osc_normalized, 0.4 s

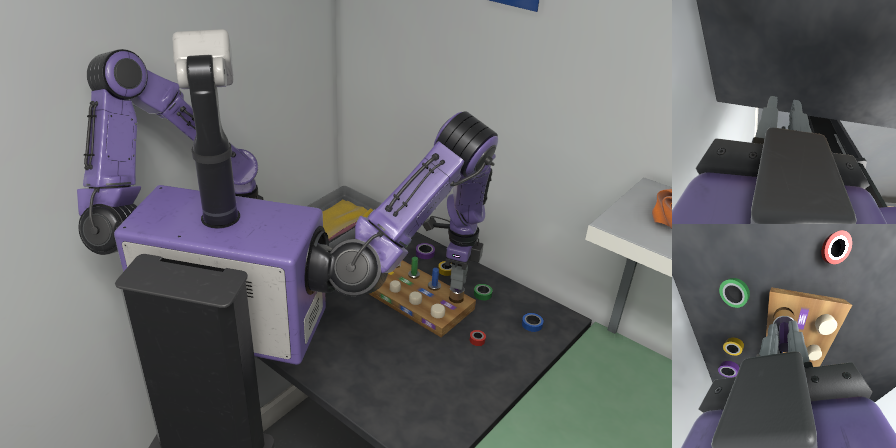R 446 -398 87, 0 0 -100, -99 15 0, 15. L 361 100 168, 0 0 -100, -48 -88 0, 20. Base. Camera -874 -492 1159, 79 24 -57, 28 -96 -2

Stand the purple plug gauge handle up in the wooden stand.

[0.002, -0.002, -0.053, 0.000, 0.000, 0.000, 0.83, 0.000, 0.000, 0.000, 0.000, 0.000, 0.000, 0.57, 0.000, 0.000, 0.000]
